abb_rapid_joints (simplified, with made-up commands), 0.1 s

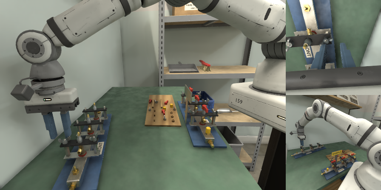R joints 2 63 56 0 61 -84, 777 -30 101, 0 -1 -100, 99 -14 0, 27. Torso joints 601. Base. Camera 643 373 320, -23 -92 -31, -97 25 -3
MoveAbsJ [2.3,63.0,55.6,-0.4,61.2,-83.8], v10, fine, tool0;
g_MoveTo 26.8;
Set_torso [600.6];
Set_base [0.0,0.0,0.0];

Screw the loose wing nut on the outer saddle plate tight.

MoveAbsJ [1.0,62.0,57.7,-0.5,60.4,-82.6], v100, fine, tool0;
g_MoveTo 27.3;
